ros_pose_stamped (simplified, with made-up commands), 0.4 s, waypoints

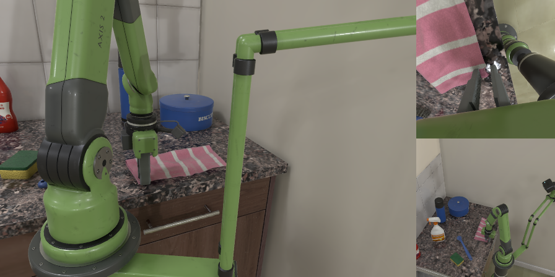R 217 -38 916, 0 0 -100, -92 -40 0, 21. Camera -377 -200 1279, 92 3 -38, 5 -100 5
pose: {position: {x: 0.2172, y: -0.0384, z: 0.9159}, orientation: {x: -0.836, y: 0.549, z: 0.000, w: 0.002}}
gripper: {position: 0.0207}

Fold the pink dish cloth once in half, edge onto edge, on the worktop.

pose: {position: {x: 0.2186, y: -0.0384, z: 0.9298}, orientation: {x: -0.835, y: 0.550, z: 0.000, w: 0.002}}
gripper: {position: 0.0257}
